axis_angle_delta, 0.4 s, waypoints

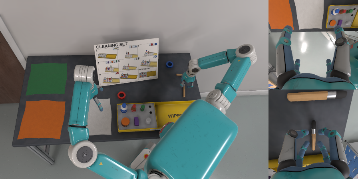R 264 -466 842, -1 1 -100, -99 17 1, 38, tips 0 -26 123, 26 0 124, 0 26 123, -26 0 124. L 491 174 1222, 0 0 -100, 0 -100 0, 126, tips 0 73 123, 73 0 123, 0 -73 123, -73 0 123. Base. Camera 87 436 2167, 27 -41 -87, -75 -66 8

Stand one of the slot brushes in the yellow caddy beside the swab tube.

right position: -0.1 0.0 -3.3; rotation: -0.60 -0.32 -0.73 0.2; gripper: 3.8; thumb: 0.0 0.0 0.0; index: 0.0 0.0 0.0; middle: 0.0 0.0 0.0; ring: 0.0 0.0 0.0
left position: 0.0 0.0 0.0
